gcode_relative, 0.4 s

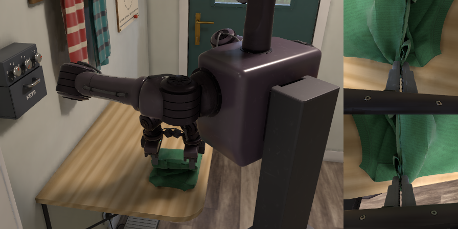R 305 -2 73, 14 -14 -98, 70 -69 20, 3. L 407 96 72, 14 -14 -98, -70 69 -20, 3. Base. Camera -540 665 861, 73 -50 -47, -56 -83 0

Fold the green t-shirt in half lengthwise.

T1 G91 G1 X-13.4 Y13.3 Z-18.1 A-2.2 B-2.1 C0.5 S1.4
T2 G91 G1 X-13.3 Y11.8 Z-16.8 A-2.1 B-2.1 C0.0 S2.4
